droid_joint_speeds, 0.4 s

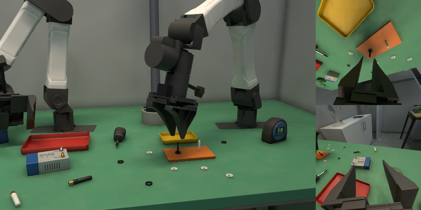R joints -64 -7 152 47 18 72, 281 -356 119, 83 47 -31, 52 -85 9, 75. L joints 48 12 104 48 90 2, 292 43 60, 19 -20 -96, 71 70 0, 29. Camera 1009 -45 310, -97 5 -24, 5 100 0

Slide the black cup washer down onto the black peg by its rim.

[0.00, 0.00, 0.00, 0.00, 0.00, 0.00, 0.00, 0.02, -0.15, -0.35, 0.46, 0.00, 0.02, 0.62]
